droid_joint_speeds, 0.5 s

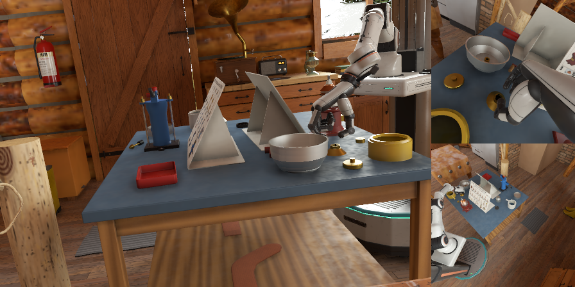R joints -30 67 48 -54 51 78, 844 358 775, 10 18 -98, 85 -53 -1, 17, tips 24 39 155, 24 94 157, 9 62 105, -14 57 94, -31 55 85. Torso joints 478. Base. Camera 1783 1202 1097, -49 -84 -23, -85 52 -11

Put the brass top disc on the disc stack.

[0.00, 0.01, -0.02, 0.00, 0.01, 0.00, 0.87, 0.000, 0.000, 0.000, 0.000, 0.000, 0.000, 0.000, 0.000, 0.000, 0.000, 0.000, 0.000, 0.000, 0.000, 0.000, 0.000, 0.000, 0.000, 0.000]
